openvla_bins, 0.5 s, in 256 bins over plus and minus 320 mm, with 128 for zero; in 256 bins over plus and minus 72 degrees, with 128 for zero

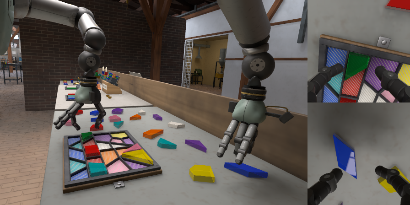R 251 135 546, -8 98 16, -69 6 -72, 52, tips 0 -36 145, 23 102 129, 0 34 147, -23 102 129. L -247 85 734, -8 98 16, 84 -2 54, 51, tips 0 35 145, 23 -102 129, 0 -33 146, -23 -102 130. Base. Camera 298, 5 -98 -19

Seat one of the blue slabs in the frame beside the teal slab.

128 128 128 128 128 128 106 128 128 128 128 128 128 128 128 128 128 128 128 124 117 169 129 112 125 103 128 128 128 128 128 128 128 128 128 128 128 128 128 128 128
